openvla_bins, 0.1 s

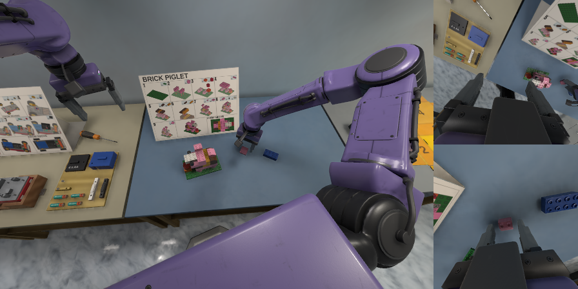R 133 8 773, -1 54 84, 89 38 -24, 50. L -329 -100 486, 0 54 84, 92 -32 21, 94. Base. Camera 695, 0 -54 -84

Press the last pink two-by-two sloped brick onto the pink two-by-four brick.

128 129 131 128 128 128 137 128 128 128 128 128 128 255 128 128 128
